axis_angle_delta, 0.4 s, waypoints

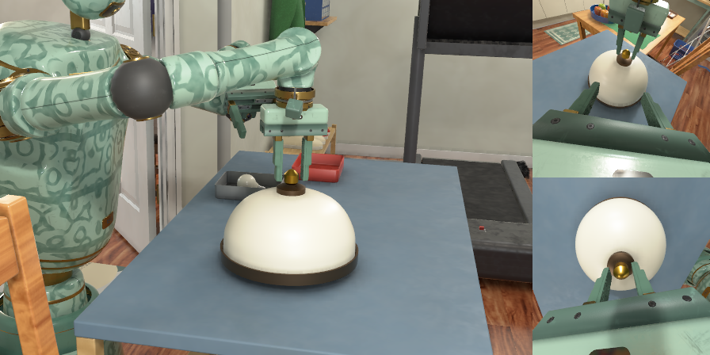R 577 -165 170, -1 0 -100, -94 -35 1, 36. L 497 -16 211, 42 -74 -53, -87 -49 0, 74. Base. Camera 736 -1358 526, -16 94 -29, 98 17 2

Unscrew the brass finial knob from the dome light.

right position: 0.0 0.0 0.0; rotation: 0.01 -0.01 1.00 5.3; gripper: 2.1
left position: 0.0 0.0 0.0
base: 0.0 0.0 0.0
